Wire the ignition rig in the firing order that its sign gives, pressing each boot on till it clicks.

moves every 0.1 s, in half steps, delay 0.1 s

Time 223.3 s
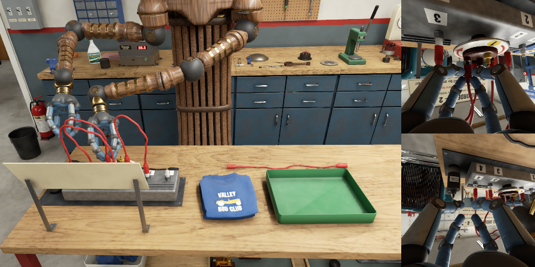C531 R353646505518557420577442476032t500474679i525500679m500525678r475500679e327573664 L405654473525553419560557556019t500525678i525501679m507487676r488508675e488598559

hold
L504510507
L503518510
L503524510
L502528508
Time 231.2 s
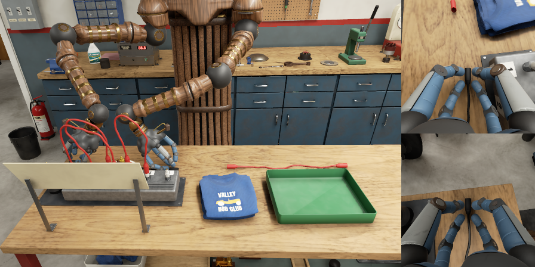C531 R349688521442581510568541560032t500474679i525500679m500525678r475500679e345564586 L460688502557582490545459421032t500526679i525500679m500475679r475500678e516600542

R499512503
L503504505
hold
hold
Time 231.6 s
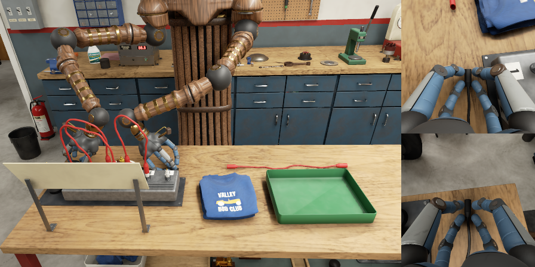C531 R348691521442581510568541560032t500474679i525500679m500525678r475500679e344567586 L461692502558581490545458421032t500526679i525500679m500475679r475500678e516602543

R503500501 L502500503
hold
Lm500512498r512500498
Lm500516494r515500495
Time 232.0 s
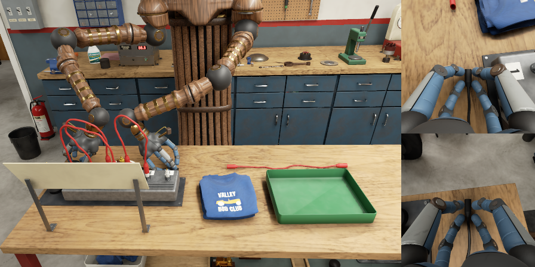C531 R348691521442581510568541560032t500474679i525500679m500525678r475500679e344567586 L461692502558581490545458421032t500526679i525500679m500475679r475500678e516602543

Lm500518492r516499494
Lm497518489r516496492
Lm494514492r513494493
Lm492511493r511492494
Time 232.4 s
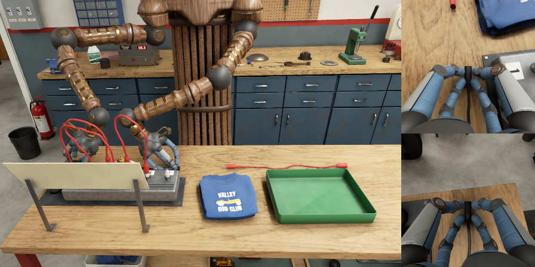C531 R348691521442581510568541560032t500474679i525500679m500525678r475500679e344567586 L461692502558581490545458421022t500526679i525500679m505485677r484505677e516602543

Lm491510495r510492495
hold
Lr511492494
hold
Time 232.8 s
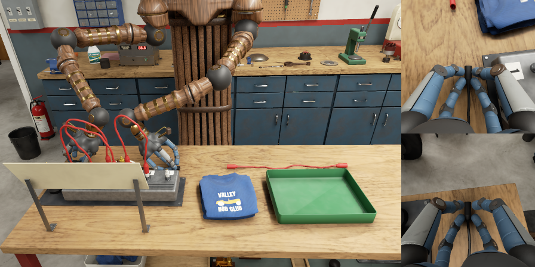C531 R348691521442581510568541560032t500474679i525500679m500525678r475500679e344567586 L461692502558581490545458421021t500526678i525500679m505485676r484505677e516602543

hold
Lm494518490r518494490
Lm493518490r518493490
Lm492516491
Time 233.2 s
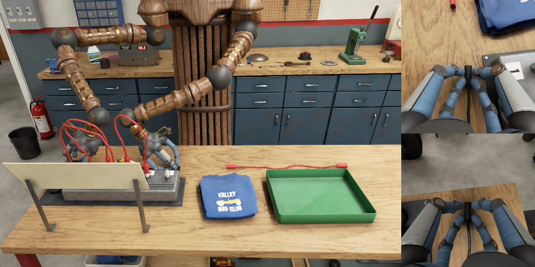C531 R348691521442581510568541560032t500474679i525500679m500525678r475500679e344567586 L461692502558581490545458421019t500526678i525500679m507487676r486507676e516602543

Lm490513492r514490492
hold
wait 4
Rm500488498r511500499
Rm500485495r516500494
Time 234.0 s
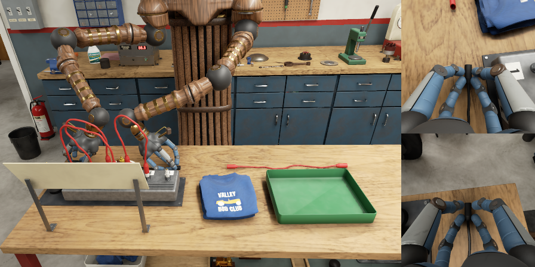C531 R348691521442581510568541560032t500474679i525500679m500525678r475500679e344567586 L461692502558581490545458421018t500525678i525500679m507488675r487508676e516602543

Rm500484493r517500492
Rm497484492r517503490
Rm495487494r513505493
Rm493489495r511507494
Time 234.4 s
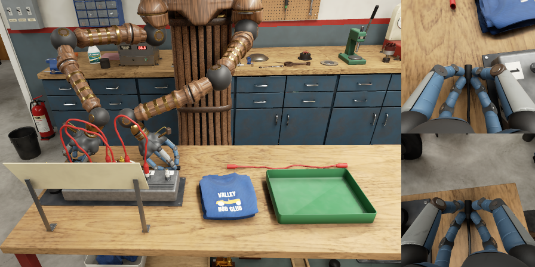C531 R348691521442581510568541560023t500474679i525500679m505516677r483495677e344567586 L460692502558581490545458421018t500525678i525500679m507488675r487508676e516602543

Rm493490495
hold
hold
Rm494482490r517506492
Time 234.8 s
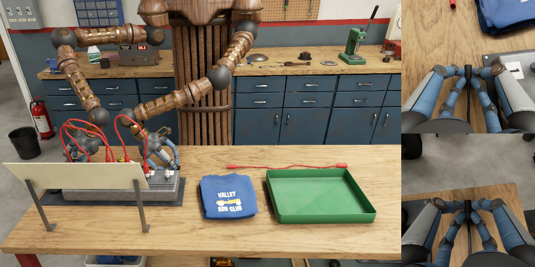C531 R349691521442581510568541560023t500474679i525500679m505516677r483495677e344567586 L460692502558581490545458421018t500525678i525500679m507488675r487508676e516602543

hold
hold
Rm492485492r515508492
Rm492487492r515509491
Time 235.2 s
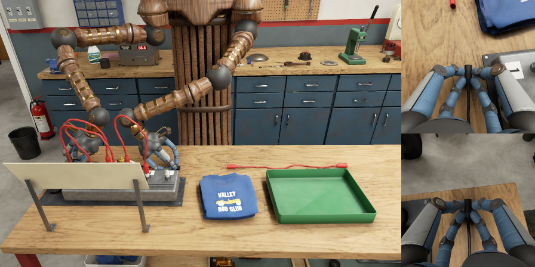C531 R349691521442581510568541560019t500474679i525500679m506513676r485493677e344567586 L460692502558581490545458421019t500525678i525500679m507487676r486507676e516602543

hold
hold
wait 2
R497478502500502500500 L504480502
R496456500496504498500 L504458502498498504500
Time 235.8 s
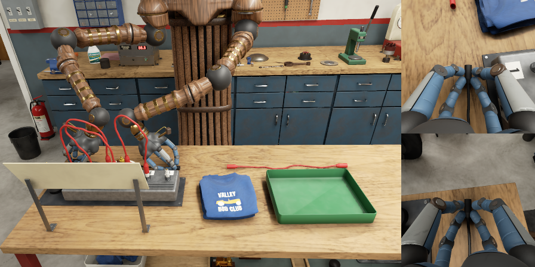C531 R349691521442581510568541560020t500474679i525500679m506513676r485493677e344567586 L460691502558581490545458421019t500525678i525500679m507487676r486507676e516602543

R493442500491508492500 L502442503493490511500e510466490
R488440500486512487500 L501438502488484519500e525450483
R485438497481516483500 L496434500483482523500e531454482
R483438494479518480500 L491436501484480525500e536466486
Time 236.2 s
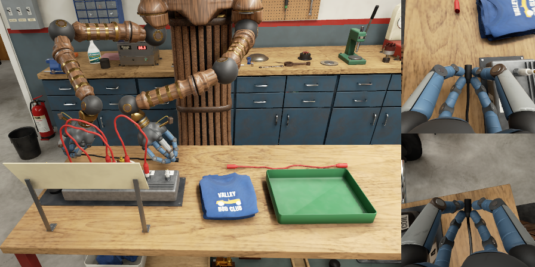C531 R347679520449586507575540552019t500474679i525500679m507513676r485494677e341560593 L459679502550586488555458428019t500525678i525500679m507487676r486507676e522594539

R483440491479518480500 L488440500483478526500e535474489
R483444491479518480500 L488442500483478526500
R486448492478520478500 L488446500483480526500
R489450493478520478500 L484448500483480526500
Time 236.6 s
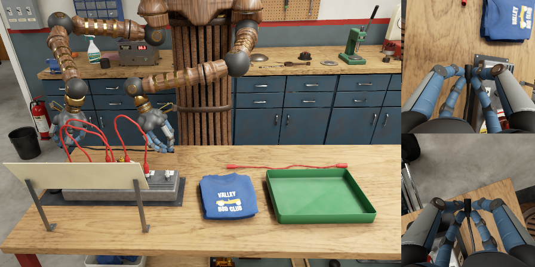C531 R344667517463593499587535535019t500474679i525500679m507512675r485493677e335554608 L456666502534592483573462443018t500525678i525500679m507488675r487507676e533585535

R488454491479518480500e487514526 L482452501483478526500
R490458490477518481500e490514519 L482456501483480526500
R491462489477518481500 L480460502483480526500
R492466491479518480500 L478462501484480528500
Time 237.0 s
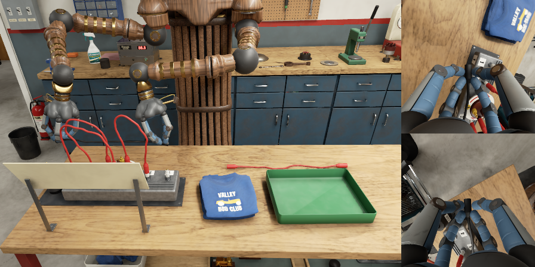C531 R342657514477596488595525517019t500474679i525500679m507512675r485493677e331553621 L451656501519595474587472460018t500525678i525500679m507488675r487507676e541582533

R490468490478518478500 L475466501483480526500
R491472489478516478500 L477470500483480526500e509506499
R494474490479516480500 L475472501483480526500e509504499
R496476489477518481500 L473476502483480526500
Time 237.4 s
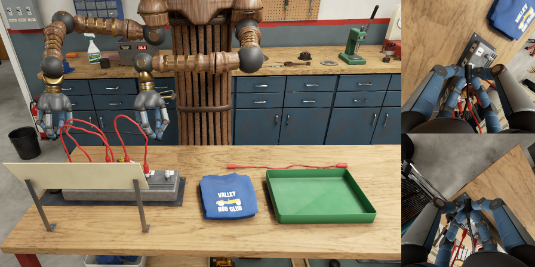C531 R340651511490596475599511501019t500474679i525500679m507512675r485493677e328557632 L445648500504593464596486477018t500525678i525500679m507488675r487507676e546581533

R497480490477518481500 L473478502481480527500
R497480490479518480500e494542501 L470478501481480527500
R499484491478518478500e495544499 L470484501483480526500e492536502
R501488490478518478500 L469486499483480526500e490542503
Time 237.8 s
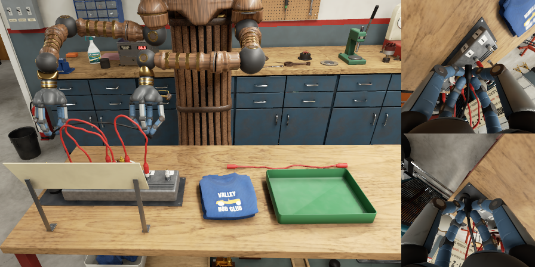C531 R340646508499592460599495486019t500474679i525500679m507512675r485493677e326563642 L438643499493587452600504493018t500525678i525500679m508488675r487507676e547581532

R501490490477518481500 L469490499481480527500e489540504
R503490489477518481500 L468490500480480525500
R506494490479516480500 L469494499480480525500
R508498486479516480500 L467498496481480527500
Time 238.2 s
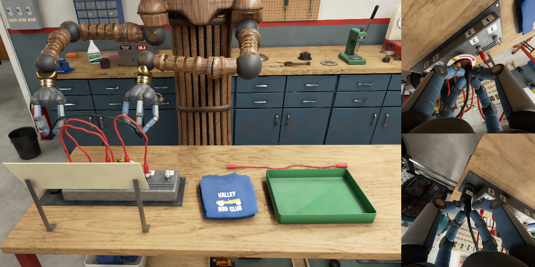C531 R340644504506584446594477475019t500474679i525500679m507512675r485493677e325571650 L430640498485578439597524507018t500525678i525500679m508488675r487507676e545588533

R509500479477518481500 L467498487481480527500
R511502471476518479500 L468502477483480526500
R513506458478518478500e503566461 L467506466481482527500
R514508448479518480500e505562444 L467510454480482525500
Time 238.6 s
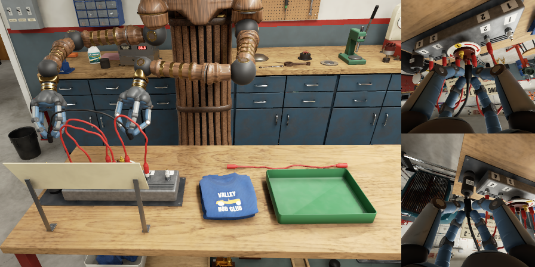C531 R342644498510572432585458468019t500474679i525500679m508512675r485493677e326583654 L422640493481566427588544517018t500525678i525500679m508488675r487507676e540594535

R514510439481516483500e506560430 L472512442482484522500e469526511
R511512434486512487500e509554419 L478512437488486519500e471522510
R509510439491508492500e510538416 L488510442493492511500e479518507
R505506453 L496508454496498505500e487512505
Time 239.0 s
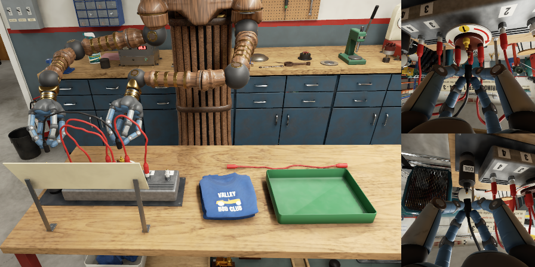C531 R343646483511563423576445466019t500474679i525500679m508512675r485493677e327594647 L415642480481555419578559522018t500525678i525500679m508488675r487507676e534599537

R503502468 L502502467497500502500e493508504
R503500482 L503500482e495506503
R503500494 L503500494
hold
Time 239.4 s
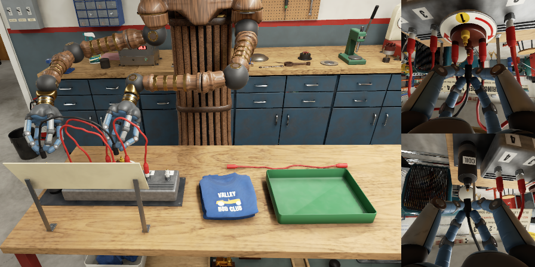C531 R344647476510562422575444466019t500474679i525500679m508512675r485493677e327596640 L415643473481553418577560521018t500525678i525500679m508488675r487507676e533599537

R499498503
hold
R502502503497502499500 L504502502
R504516502493506492500 L503518501500498504500
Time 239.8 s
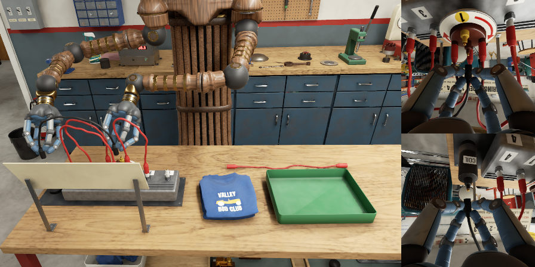C531 R343646476510561422575444466019t500474679i525500679m508512675r485493677e327596639 L415643473481553418577560521018t500525678i525500679m508488675r487507676e533599537

R503530501490510487500 L501532502499496505500
R501530502494506490500 L499532503
R502522503498502497500 L500524504501500502500
R502518503 L505520504501500502500
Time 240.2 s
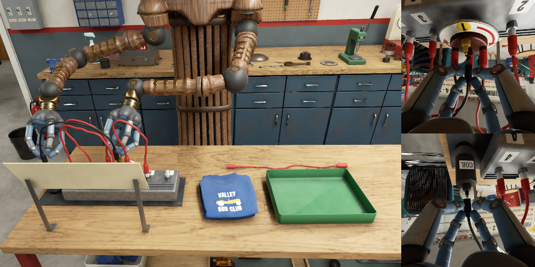C531 R343652476510557419570437465018t500474679i525500679m508512675r485494677e329604641 L415648473481553417575562522018t500525678i525500679m508488675r487507676e533603538

R505516504 L505518504
R502510503 L502512503
hold
hold
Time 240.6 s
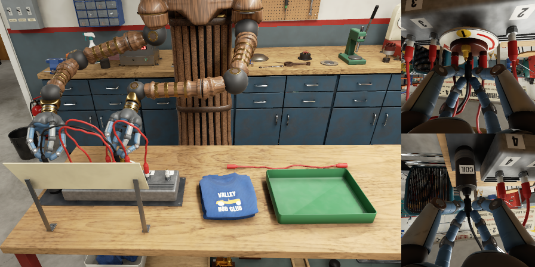C531 R343654476510557418570437465019t500474679i525500679m507512675r486494676e329607642 L415651473481552417575562522018t500525678i525500679m507488675r487506676e533605538

L503504501
hold
hold
hold
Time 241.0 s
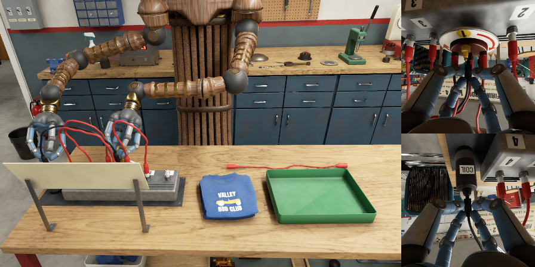C531 R343654476510557418570437465019t500474679i525500679m507512675r486494676e329607642 L415651473481552417575562522018t500525678i525500679m507488675r487505676e533605538

R502510503 L502512503e490504503
R501518506 L503520505
R501524509 L504524507
R500528507 L504530507
R500532504 L503532505
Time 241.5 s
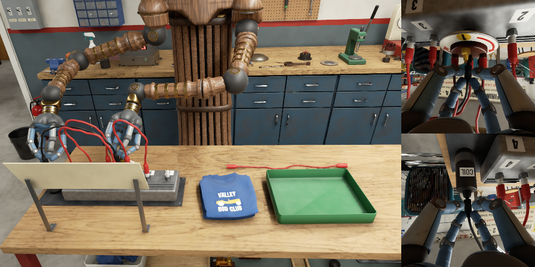C531 R343656477510556418570437466021t500474679i525500679m506515676r485497677e330608642 L415652474481552417575563522021t500525678i525500679m506485676r486503676e533606539

R500536504 L502536503
hold
R500526500 L501524497
R501508495 L500510493
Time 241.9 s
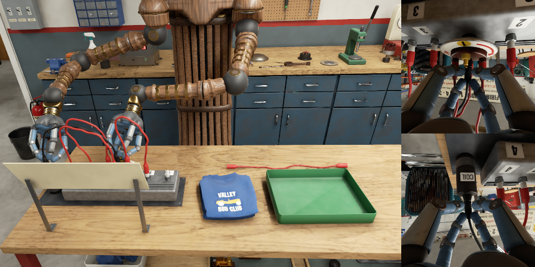C531 R343658478510555417570437466024t500474679i526500679m504518677r482500678e330611643 L415654475481551416575563521024t500525678i525500679m503482678r483500678e533608539

R502494492e497480455 L501496490
R502494492r516504491e498484457 L502496492
Rm490487493r513506493 L502500496m491514492r513494493
R503500501 Lm490512493r511492494
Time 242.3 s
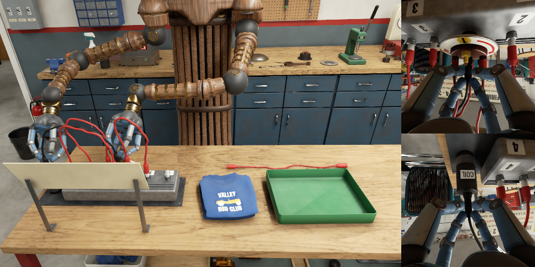C531 R343657477510556418570437465021t500474679i526500679m508514676r486496676e330608642 L415653474481552417575562522020t500526679i525500679m506486676r487504676e533607539

hold
hold
Lm500492500r491500500
Lm500490500r490500500
Lm500490500r490500500
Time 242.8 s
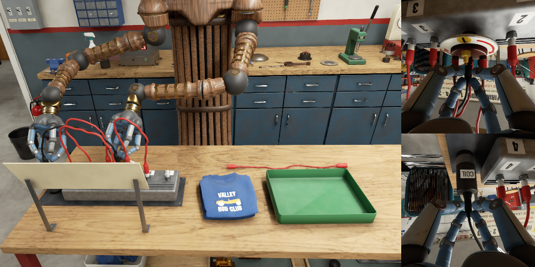C531 R343657477510557418570437465020t500474679i526500679m508514676r486495676e330608642 L415653474481553417575562522021t500525678i525500679m506485676r486504675e533607539

Lm500490500r490500500
Lm500492500r490500500
Lm498496502r489499503
Lm496498504r492497506
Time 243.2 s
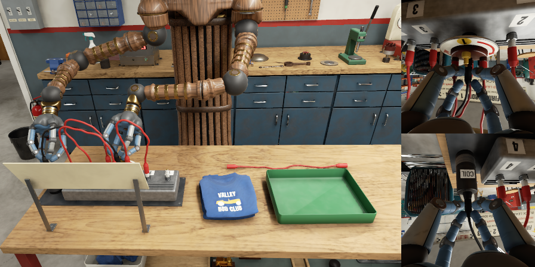C531 R343657477510557418570437465020t500474679i526500679m508514676r487495676e330608642 L415654474481553417575562522030t500526679i525500679m506476674r481504671e533607539

Lm495500503r497497504
Lm496499503r498497504
Lm496499502r497498504
Lm497498502
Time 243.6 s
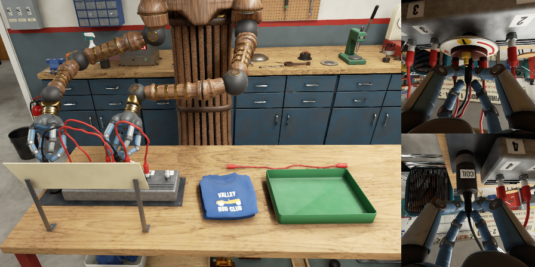C531 R343657477510557418570437465020t500474679i526500679m508514676r486495676e330608642 L415654474481553417575562522029t500526679i525500679m503477677r479502675e533607539

hold
hold
Rm499508500r491500500
Rm500510500r490500500
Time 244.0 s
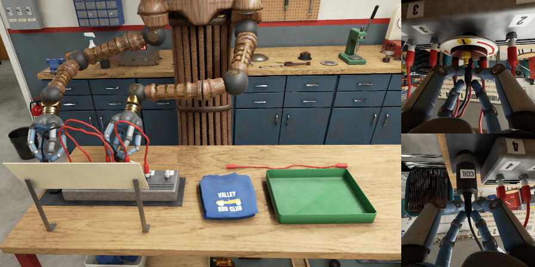C531 R343657477510557418570437465020t500474679i526500679m508514676r486495676e330608642 L415654474481553417575562522029t500526679i525500679m503477678r479501677e533607539

Rm500510500r490500500
Rm500510499r490500499
Rm496506501r495502501
Rm495502503r498503503
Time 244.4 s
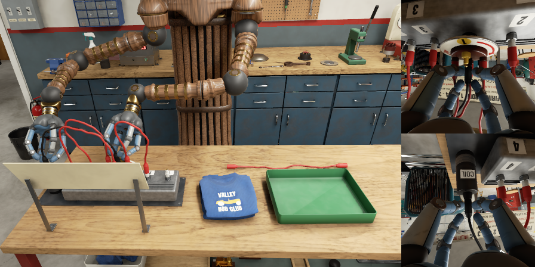C531 R343657476510557418570437465032t500474679i526500679m507525674r475495675e330608642 L415654474481553417575562522030t500526679i525500679m503477678r479501677e533607539

Rm495498503r502503503
Rm496498502r502502502
Rm498498501r502502501
Rm499499501
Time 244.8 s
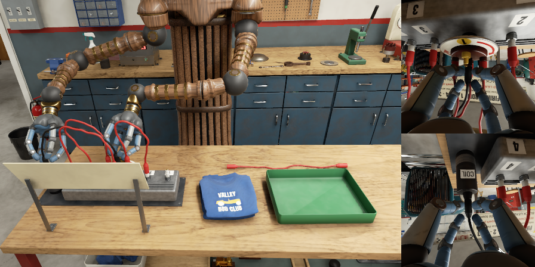C531 R343657476510557418570437465032t500474679i526500679m501526678r475499678e330608642 L415654474481553417575562522030t500526679i525500679m503477678r479501677e533607539

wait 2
R501494522 L507490517e496496500
R500488544 L515484538e503496498
R508482558501498502500 L529480555501500497500e519498496
R524480562502496503500 L547480563502502496500e538502494
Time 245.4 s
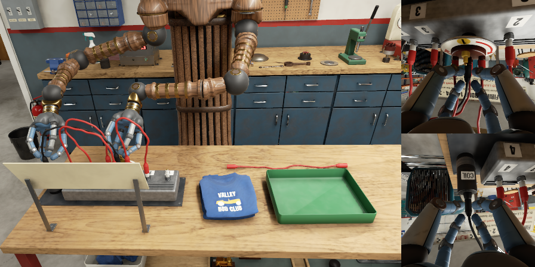C531 R343656480510557418570438465031t500474679i526500679m501525679r475500679e329607647 L416652477481553417575562522031t500526679i525500679m501475678r477500678e534606538

R551484549506494506500 L573484550506506494500e564502491
R574492533508492507500 L593492534508508491500e586496490
R590494520509490508500 L604494521509508488500e595492492
R592494516510488510500 L606496515509508488500e599490496
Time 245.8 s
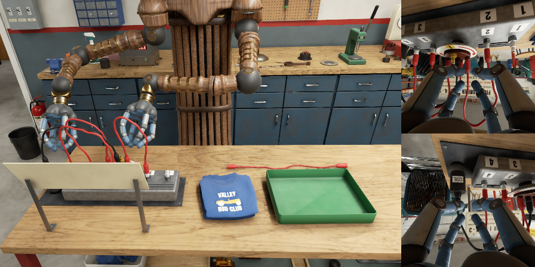C531 R353652491511560421574442465031t500474679i526500679m501525679r475500679e329605654 L431649488480556420579558521031t500526679i525500679m501475678r476500678e549605536

R591496514510488513500 L607498514511510487500e602486501
R592496512509488511500 L606496513511510487500e602482506
R596498510510488510500 L608496512511510487500e601480511
R596498510511488512500 L607498510511510487500e600482517
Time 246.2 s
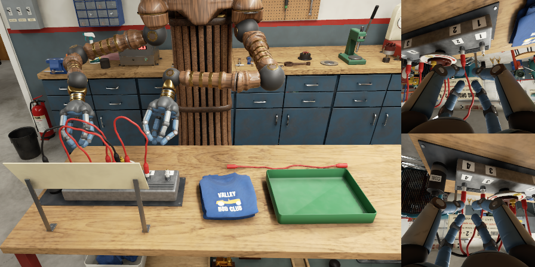C531 R372652493512567426581451468031t500474679i526500679m501525679r475500679e328602647 L454648490480563425585549518031t500526679i525500679m501475678r476500678e572601535

R595498508511488512500 L608500507511510487500e598480522
R595500505510488510500 L608502507511510487500e597480528
R595500505511488512500 L607500506511510487500e594474531
R595500505511488512500 L607502506513510486500e592472535
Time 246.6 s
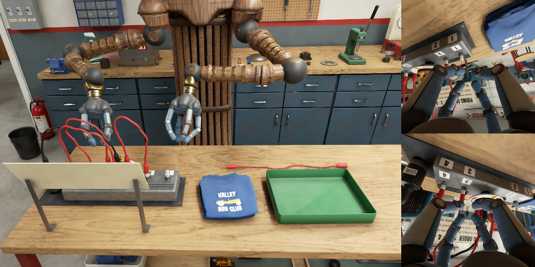C531 R393652495512573433587460472031t500474679i526500679m501525679r475500679e328597633 L477648491480570432591540515031t500526679i525500679m501475678r476500678e595596540

R597500504511488512500 L609502505513510486500e587474540
R597502504510488513500 L607502506513510486500e581468541
R597502504511488515500 L607502506511512487500e577468546
R595504505512486514500 L607502506511512487500e572472549
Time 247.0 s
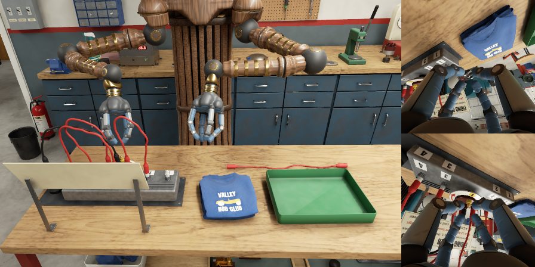C531 R414652495510580440593471477031t500474679i526500679m501525679r475500679e331591614 L500649492483578439595529510031t500526679i525500679m501475678r476500678e616588549

R597502504512486514500 L607504506513512486500e565470548
R598504506512486514500 L605506507512512484500e553466544
R596504507512486514500 L605506507512512484500e547464542
R595504505512486514500 L605506507513512486500
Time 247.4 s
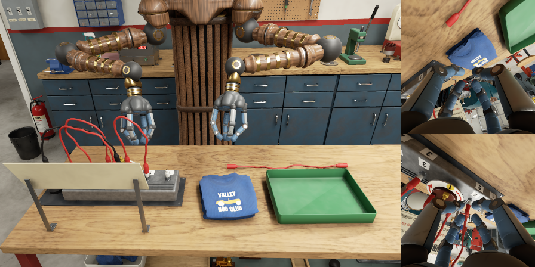C531 R434653496507586449597483485031t500474679i526500679m501525679r475500679e341585591 L523650492486584447598518503031t500526679i525500679m501475678r476500678e633580561

R597504504512486514500 L604504505513512486500
R598508506512486514500e597484396 L605508507513512483500
R598508506513486515500 L603510508513512483500
R595508505513486515500 L603510508513514483500
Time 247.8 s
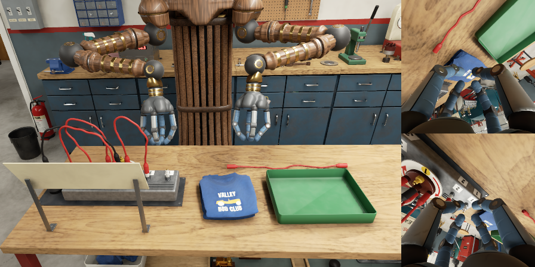C531 R455654496503591458600494494031t500474679i526500679m501525679r475500679e357580569 L546651493492589456600506494031t500526679i525500679m501475678r476500678e645571573

R596512507513486515500 L603514508513514483500
R596510507513484515500e616496422 L602512506513514483500
R596512507513484515500e621496430 L601514507515514482500e504482511
R596512507514484517500e625504440 L602514509515514482500e496482500
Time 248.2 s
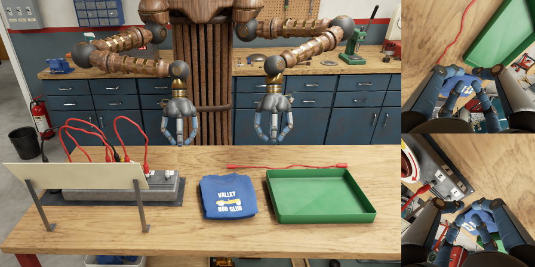C531 R476657497496595468600506505031t500474679i526500679m501525679r475500679e379576552 L569654494499594465598495483031t500526679i525500679m501475678r476500678e652565584

R594512506514482517500e629508447 L601514507514514480500e494484494
R593518509515482519500e631514455 L600520510516516479500e494496490
R593520509515482519500e636516464 L597520509516518479500e490500483
R593524509517480518500e638522472 L596526510517518477500e486500476
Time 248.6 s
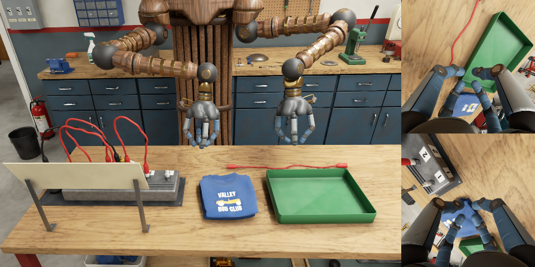C531 R496659498486597478596518520031t500474679i526500679m501525679r475500679e405575540 L592658495509597476594484471031t500526679i525500679m501475678r476500678e655559590

R591526510518480520500e641526481 L594528511517518477500e482502469
R588528509516480521500e646528490 L591530510518518476500e481508463
R582532511516478521500e646532497 L585534511518518476500e480516456
R576534512516478521500e642536511 L576538512517520474500e478520453
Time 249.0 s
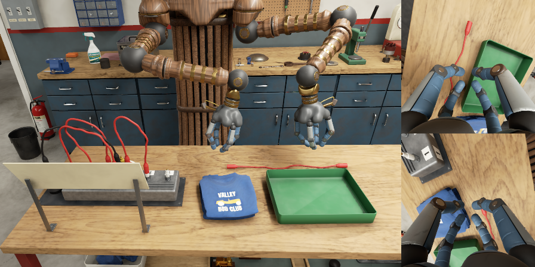C531 R516665499474596489588528537031t500474679i526500679m501525679r475500679e435578535 L614664497523596486585473455031t500526679i525500679m501475678r476500678e655557591

R567536512518478520500e638540520 L567540512517520474500e471518445
R558538513516478521500 L555540512518520476500
R545536511515480519500 L541540511517518477500
R534534511513482515500 L529536511514514480500
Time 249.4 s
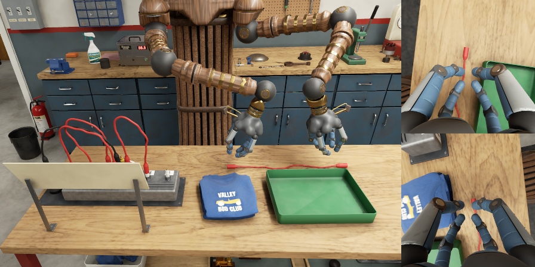C531 R531673501460591498576535556031t500474679i526500679m501525679r475500679e463584538 L630673499538592495572467439031t500526679i525500679m501475678r476500678e652557586

R519528510510486513500 L518530511512512484500
R510522510506490510500 L507524508506510487500
R505516509504494507500 L501516506504506491500
R500510507502496503500 L500510504503504494500
